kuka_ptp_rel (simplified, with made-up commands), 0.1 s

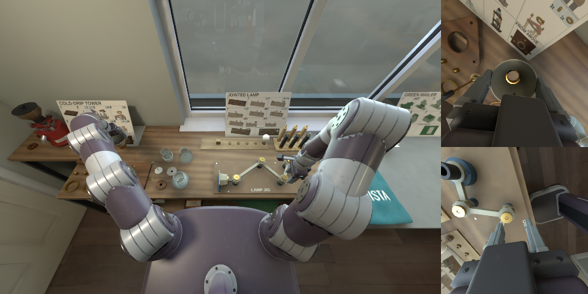R joints 31 12 35 113 0 20 68, 319 -340 152, 0 0 -100, -99 15 0, 44. L joints 41 65 6 46 5 46 -14, 543 595 167, 26 15 -95, 50 -87 0, 89. Torso joints 787. Base. Head 0 54. Camera 15 1 823, 58 0 -81, 0 -100 0

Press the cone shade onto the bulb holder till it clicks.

L: PTP_REL {A1 -0.02, A2 -0.39, A3 -0.15, A4 0.11, A5 -0.04, A6 0.43, A7 0.07}
L: GRIP(79.3)
